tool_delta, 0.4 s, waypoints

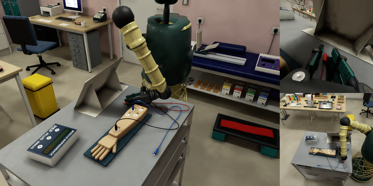R -73 767 1105, -92 35 15, 16 0 99, 27. Base. Camera 800, 0 54 84, 100 1 0

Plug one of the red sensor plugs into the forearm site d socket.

R496501507502499500500 B500500500
